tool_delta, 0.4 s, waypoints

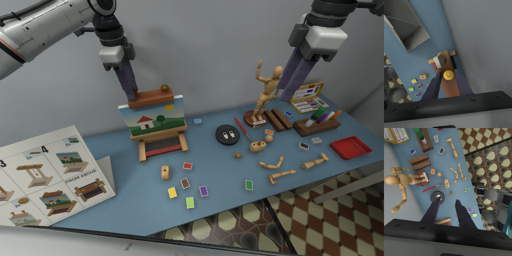R 264 264 352, 0 100 0, -22 0 -98, 47. L -214 333 438, 0 100 0, -6 0 100, 42. Base. Camera 613, 0 78 63, 100 0 0

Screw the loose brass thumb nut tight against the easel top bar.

R500500500 L500500500500500446500 B500500500
